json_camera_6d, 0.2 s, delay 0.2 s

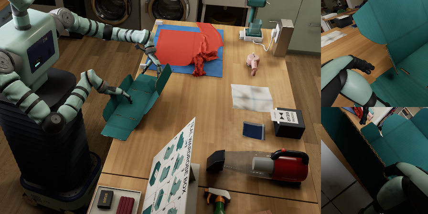R -197 -23 1610, 20 73 65, 98 -12 -17, 81, tips 13 -11 103, 18 89 104, 4 92 105. L -50 -164 1704, -32 91 26, -86 -39 33, 81, tips 13 11 103, 18 -89 104, 3 -90 105. Base. Camera 1966, 2 -74 -67
{"right": {"position": [-0.197, -0.023, 1.610], "rotation": [0.044, -0.671, 0.740, 0.978, -0.123, -0.169], "gripper": 0.081, "thumb": [0.013, -0.011, 0.103], "index": [0.018, 0.089, 0.104], "middle": [0.004, 0.092, 0.105]}, "left": {"position": [-0.050, -0.164, 1.704], "rotation": [-0.402, 0.118, -0.908, -0.859, -0.392, 0.329], "gripper": 0.081, "thumb": [0.013, 0.011, 0.103], "index": [0.018, -0.089, 0.104], "middle": [0.003, -0.090, 0.105]}, "base": [0.000, 0.000, 0.000]}

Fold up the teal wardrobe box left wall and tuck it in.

{"right": {"position": [-0.197, -0.021, 1.611], "rotation": [0.043, -0.672, 0.739, 0.980, -0.115, -0.161], "gripper": 0.081, "thumb": [0.013, -0.011, 0.103], "index": [0.018, 0.089, 0.104], "middle": [0.003, 0.086, 0.107]}, "left": {"position": [-0.055, -0.156, 1.732], "rotation": [-0.378, 0.246, -0.893, -0.874, -0.414, 0.255], "gripper": 0.081, "thumb": [0.013, 0.010, 0.104], "index": [0.018, -0.089, 0.105], "middle": [0.003, -0.090, 0.105]}, "base": [0.000, 0.000, 0.000]}
